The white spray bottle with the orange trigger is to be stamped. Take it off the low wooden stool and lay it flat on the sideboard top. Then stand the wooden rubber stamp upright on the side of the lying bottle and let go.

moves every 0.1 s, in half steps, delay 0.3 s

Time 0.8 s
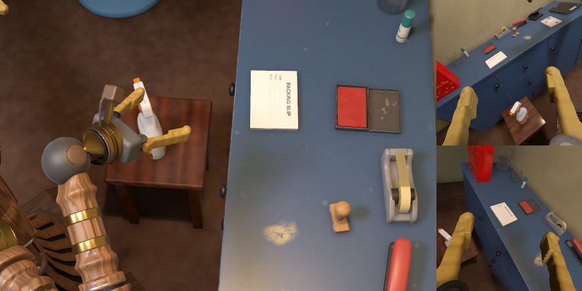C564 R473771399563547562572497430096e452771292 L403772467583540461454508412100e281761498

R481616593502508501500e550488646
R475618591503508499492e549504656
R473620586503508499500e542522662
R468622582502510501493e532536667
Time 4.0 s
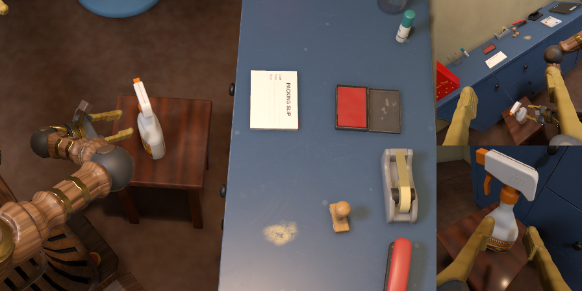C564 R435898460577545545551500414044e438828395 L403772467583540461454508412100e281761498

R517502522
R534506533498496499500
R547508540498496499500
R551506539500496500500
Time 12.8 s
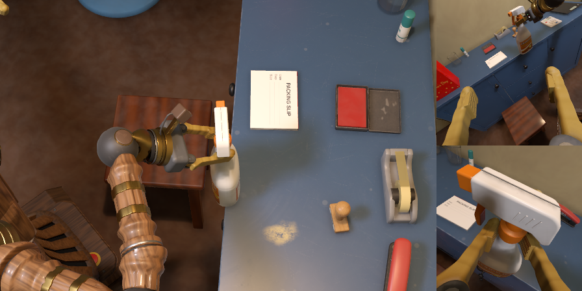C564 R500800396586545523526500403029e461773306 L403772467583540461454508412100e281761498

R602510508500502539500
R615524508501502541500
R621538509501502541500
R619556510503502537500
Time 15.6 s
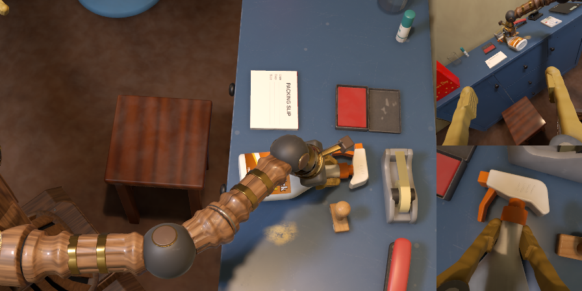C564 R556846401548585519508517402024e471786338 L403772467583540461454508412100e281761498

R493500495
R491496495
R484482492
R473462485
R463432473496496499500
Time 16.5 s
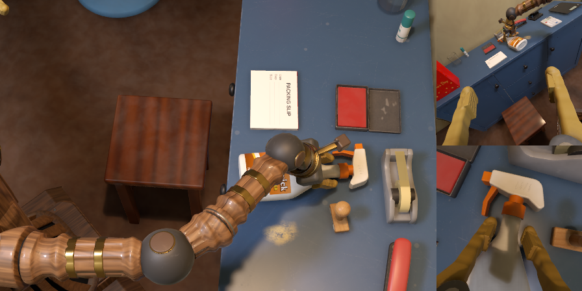C564 R553841399549585519508517402038e470783333 L403772467583540461454508412100e281761498

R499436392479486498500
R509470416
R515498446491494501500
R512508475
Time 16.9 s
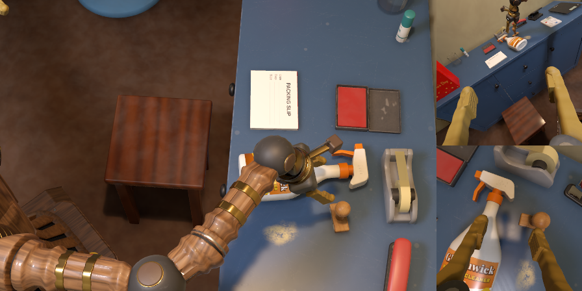C564 R548824385550586514516506401062e467778319 L403772467583540461454508412100e281761498

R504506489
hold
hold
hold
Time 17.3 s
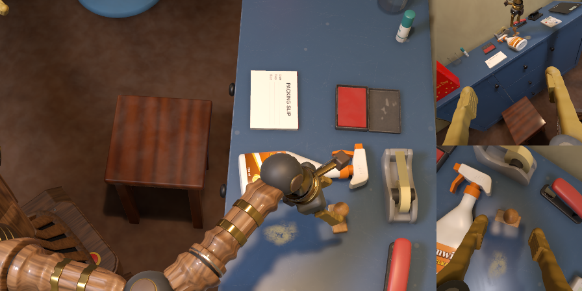C564 R550822375549587511521500402062e465777314 L403772467583540461454508412100e281761498

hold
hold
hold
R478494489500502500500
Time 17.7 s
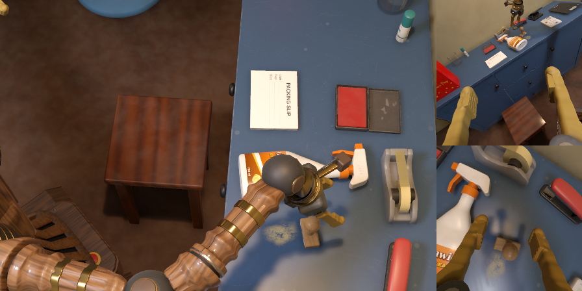C564 R550822374549587510521500402062e466778314 L403772467583540461454508412100e281761498

R456488481
R429484468501504498500
R411486459500506500500
R410502456500506500500
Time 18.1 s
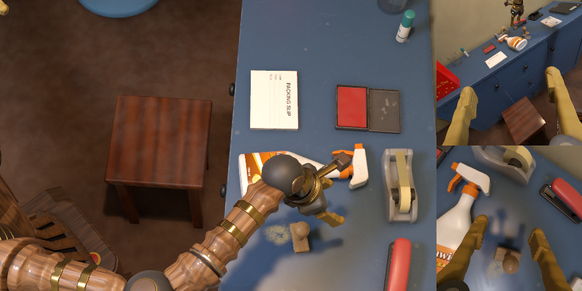C564 R550822374549587510520500402062e465778314 L403772467583540461454508412100e281761498

R424522458499506502500
R463546473
R501562487501502503492
R524568499
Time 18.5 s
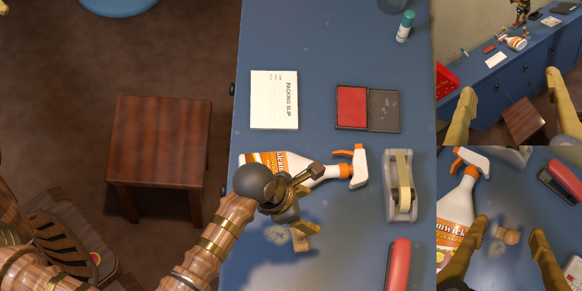C564 R537820368550586509518500402062e460779302 L403772467583540461454508412100e281761498

R529560503500500500490
R523550502
R519538501
R511522500
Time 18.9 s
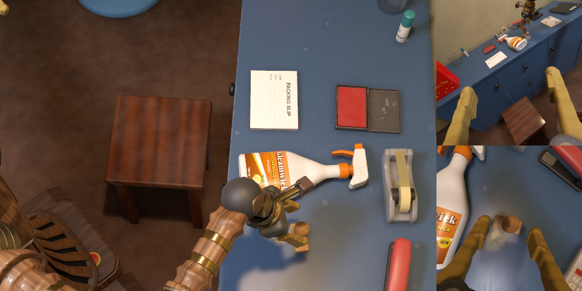C564 R534829366550586508516500401054e459783298 L403772467583540461454508412100e281761498

R503510499
hold
R496498499500500500460
R497498497500500500460
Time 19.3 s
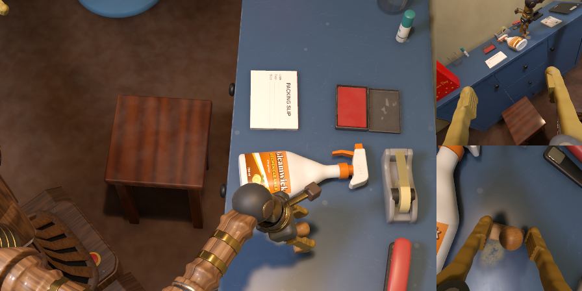C564 R539837366550586508516500401050e461784301 L403772467583540461454508412100e281761498

R497498497500500500460
R497498497500500500467
hold
hold
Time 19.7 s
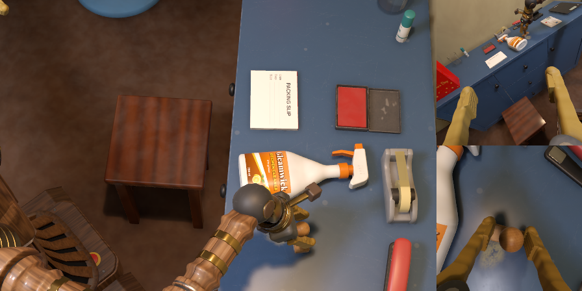C564 R539838366550586508516500401033e461784301 L403772467583540461454508412100e281761498

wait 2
R496480500
R494458504
R487430516500496500500
R477412532500490500500
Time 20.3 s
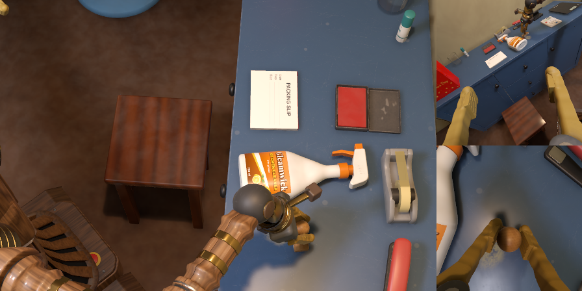C564 R539838366550586508516500401023e461784301 L403772467583540461454508412100e281761498

R465406557500482500500
R452412578500478500500
R443434598500474500500e524466571
R437454606500472500500e524472576
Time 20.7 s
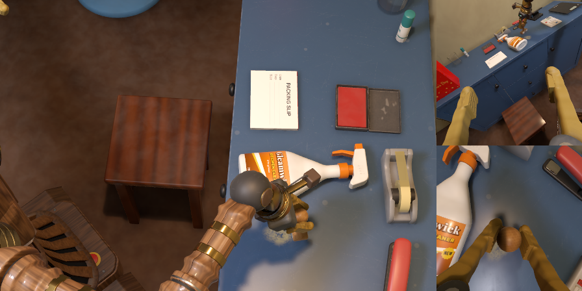C564 R537826370550586510519500402023e461781302 L403772467583540461454508412100e281761498

R438484605499474502500e525482579
R442508593501480503500
R459526566502488501500
R475532537
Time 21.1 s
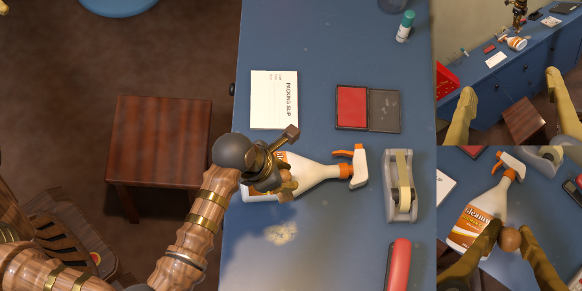C564 R528815387548586517534500406023e463775308 L403772467583540461454508412100e281761498

R488526515
hold
R496502499
hold
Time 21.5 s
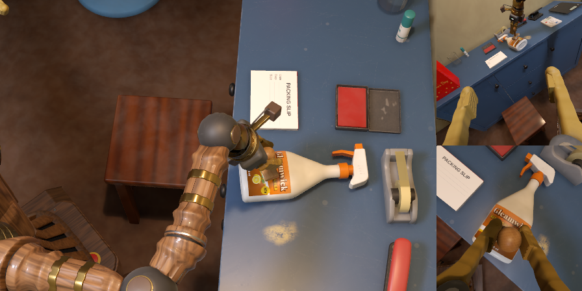C564 R522819399546586520541500409023e465774315 L403772467583540461454508412100e281761498

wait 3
R497502497
R498506495
R496510494
R496510494
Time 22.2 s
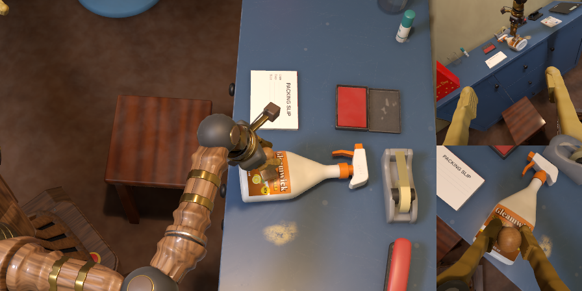C564 R522820399546586521541500409023e465775315 L403772467583540461454508412100e281761498

R497510497
R497510497
R497508497
R497508497
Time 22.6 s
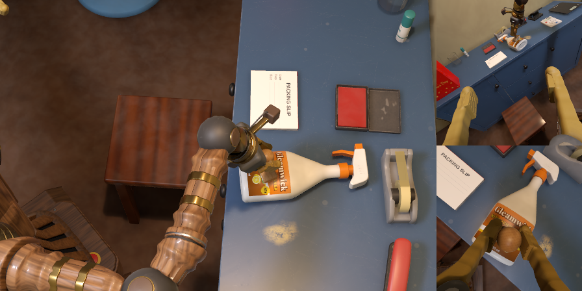C564 R521822399546586521541500409023e465775314 L403772467583540461454508412100e281761498

R497508497
R496498499 L497500497
hold
hold
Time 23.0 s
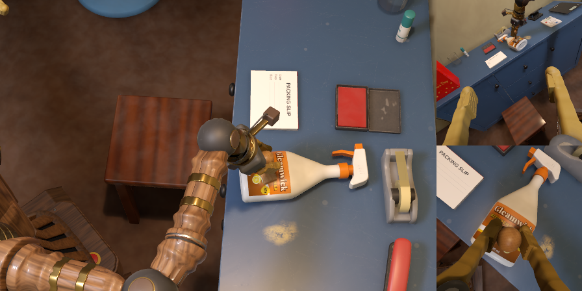C564 R522823398546586521541500409023e465776314 L403772467583540461454508412100e281761498

hold
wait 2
R499498497500500500532
hold
hold
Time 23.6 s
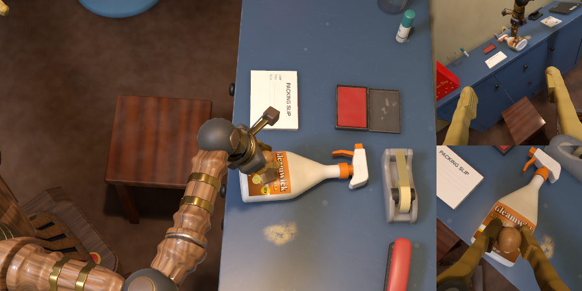C564 R521823399546586521541500409023e465776314 L403772467583540461454508412100e281761498

hold
hold
hold
R495496496
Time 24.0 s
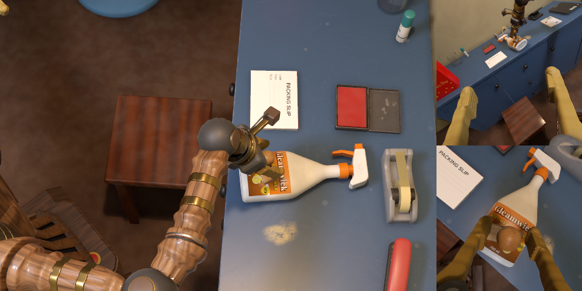C564 R522823399546586521541500409055e465776315 L403772467583540461454508412100e281761498

R490486494
R482472491
R473454487
R466438482500500500507
R459426480
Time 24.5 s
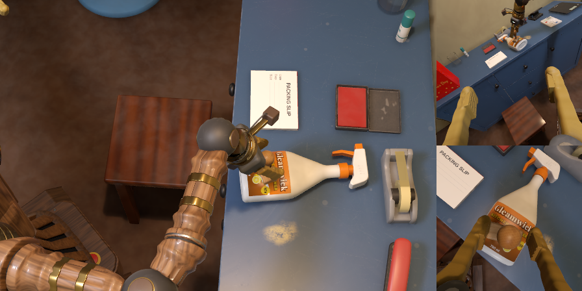C564 R521822398546586521541500409055e465775314 L403772467583540461454508412100e281761498

R455420478500500500513
R455420478
R459424480
R466438482
